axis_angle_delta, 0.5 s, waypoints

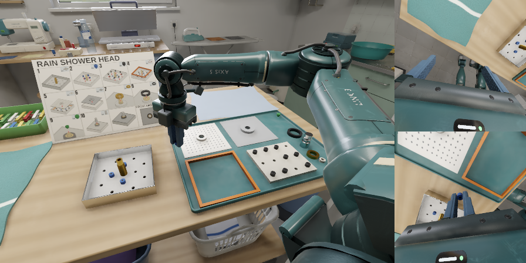R 480 -238 106, 0 -1 -100, -93 -37 0, 13. L 481 244 253, 0 0 -100, 0 -100 0, 110. Base. Head -35 36. Camera 101 -50 442, 67 -46 -59, -57 -82 0

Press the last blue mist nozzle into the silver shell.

right position: 3.8 10.8 -2.0; rotation: 0.19 0.04 -0.98 1.1; gripper: 0.0
left position: 0.0 0.1 0.0
base: 0.0 0.0 0.0
